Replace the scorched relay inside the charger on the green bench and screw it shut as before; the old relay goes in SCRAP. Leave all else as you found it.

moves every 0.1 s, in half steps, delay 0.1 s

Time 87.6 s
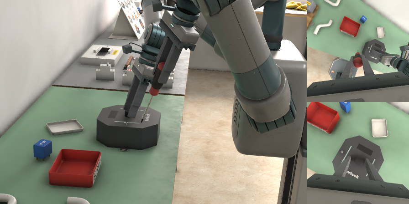C520 R485650622470595491473500596058e507562710 L508603572470594518458470586028e529525477

hold
hold
hold
hold
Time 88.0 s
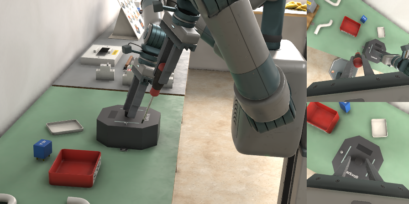C520 R485650622470595491473500596058e507562710 L508603572471594518458471586028e529525477

L502498502
R502500502 L502498504
hold
hold
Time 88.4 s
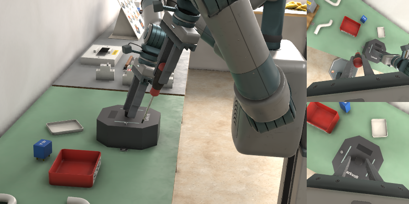C520 R485650623470595491473500596058e507562710 L508603572471594517458471586028e529525477

R502498502
hold
hold
R502498500502500500486
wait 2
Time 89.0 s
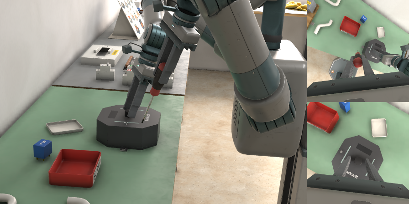C520 R485650623470595492473500596058e507562710 L508603572471594518458471586028e529525477

hold
hold
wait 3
R500500502e502498502
R500502504e504492502
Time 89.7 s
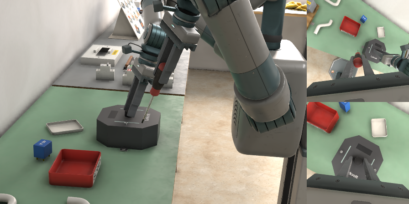C520 R485650623470595492473500596044e507562709 L508603572471594518458471586028e529525477

Re504492502
hold
hold
hold
